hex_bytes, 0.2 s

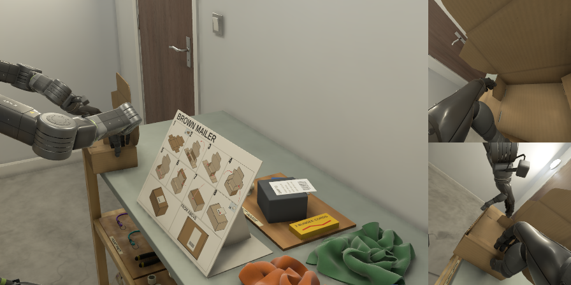R -338 677 1543, -10 96 24, -37 -26 89, 20, tips 15 22 124, 21 56 125, 4 58 125, -12 54 122, -27 55 110. L -438 685 1688, 11 99 0, -53 6 -84, 96, tips 14 25 116, 21 -119 116, 4 -119 118, -13 -120 114, -28 -116 93. Base. Camera 1571, 0 39 92, 100 1 0

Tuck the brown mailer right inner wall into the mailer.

8087F384D923801804FFF81B8E478E7F57847C28007C47E58007ED7F180080080080080080080080080000080D80B7F38008008007F37E57FC800800800800800800800800800
